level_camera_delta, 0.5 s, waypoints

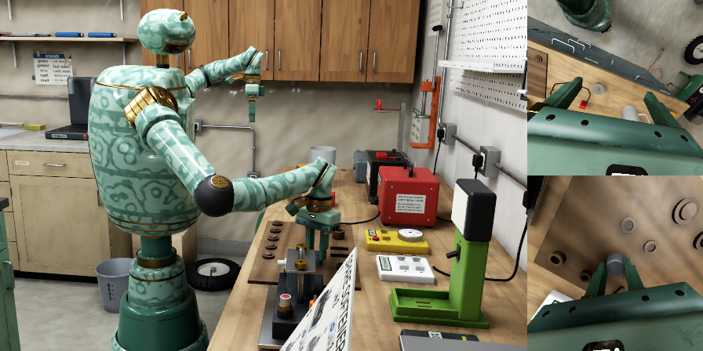R 143 503 1190, 0 100 0, -73 0 69, 30. L -41 232 1830, 0 100 0, -4 0 100, 110. Base. Camera 542, 0 24 97, 100 -1 0

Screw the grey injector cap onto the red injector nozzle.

R500495500500498500491 L500500500 B500500500
